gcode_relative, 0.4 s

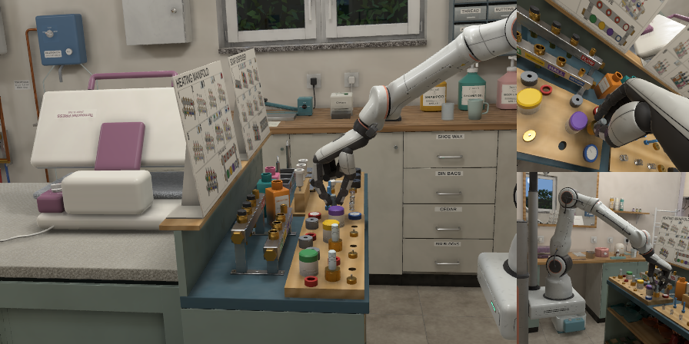R 536 -246 943, 0 1 -100, 98 -18 0, 6, tips 22 53 176, 33 80 177, 9 81 178, -14 57 85, -30 57 77. Base. Camera 450 1349 1435, 17 -95 -25, -98 -17 -5

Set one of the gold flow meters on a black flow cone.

G91 G1 X15.6 Y23.2 Z57.7 A-0.2 B0.1 C-3.1 S0.0
M100 (thumb) 0.0 2.6 -0.5
M100 (index) -0.5 -2.9 -1.1
M100 (middle) 0.2 -0.9 -0.6
M100 (ring) -0.3 1.3 -3.2
M100 (little) -0.6 1.2 -2.8
